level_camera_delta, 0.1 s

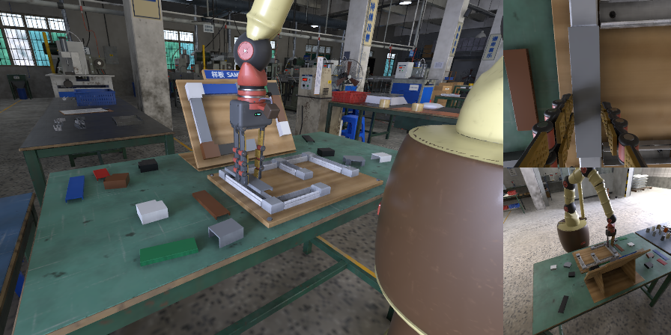R 1 237 587, 0 100 0, 83 0 55, 35. Base. Camera 307, 1 36 93, 100 -2 0

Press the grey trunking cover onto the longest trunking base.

R501505500500500500465 B500500500
